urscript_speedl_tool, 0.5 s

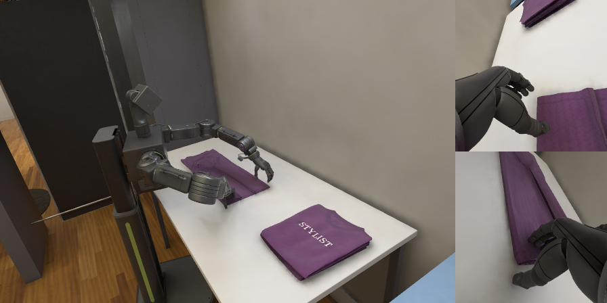R -101 789 1165, 2 100 9, 17 -9 98, 56, tips 12 5 105, 18 74 105, 3 74 105, -11 74 102, -22 74 92. L 92 749 1285, -5 100 3, -84 -6 54, 56, tips 12 -5 105, 18 -74 106, 3 -74 105, -11 -74 102, -24 -76 91. Base. Camera 804, -5 41 91, 99 12 0

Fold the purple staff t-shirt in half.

speedl(in_tool([0.000, 0.000, 0.000, 0.00, 0.00, 0.00]), a=5) # right
rq_move(75) # right
set_thumb([0.000, 0.000, 0.000]) # right
set_index([0.000, 0.000, 0.000]) # right
set_middle([0.000, 0.000, 0.000]) # right
set_ring([0.000, 0.000, 0.000]) # right
set_little([0.000, 0.000, 0.000]) # right
speedl(in_tool([0.002, -0.018, 0.062, 0.00, 0.00, 0.00]), a=5) # left
rq_move(78) # left
set_thumb([0.000, 0.000, 0.000]) # left
set_index([0.000, 0.000, 0.000]) # left
set_middle([0.000, 0.000, 0.000]) # left
set_ring([0.000, 0.000, 0.000]) # left
set_little([0.000, 0.000, 0.000]) # left
set_base([0.000, 0.000, 0.000])
